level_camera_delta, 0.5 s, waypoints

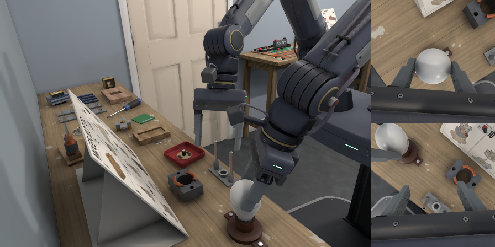R 50 308 531, -12 93 -35, -95 0 31, 80. L 92 348 406, -38 92 5, 14 1 99, 58. Camera 449, -3 43 90, 100 7 0

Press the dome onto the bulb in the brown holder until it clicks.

R498501498500500500500 L501510500500500497494
